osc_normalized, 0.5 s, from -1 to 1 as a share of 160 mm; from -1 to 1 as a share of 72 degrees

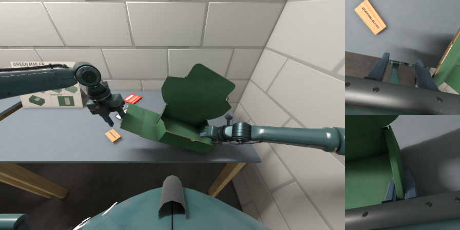R 487 -162 27, 51 43 -75, 4 -88 -48, 9. L 451 226 163, 1 -13 -99, 6 -99 13, 53. Base. Head 0 42. Camera 113 0 508, 74 0 -67, 0 -100 0

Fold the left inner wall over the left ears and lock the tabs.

[0.000, 0.035, -0.007, -0.182, -0.008, 0.005, 1.00, 0.018, -0.264, 0.090, -0.048, 0.002, 0.002, 0.03, 0.000, 0.000, 0.000, 0.000, 0.000]
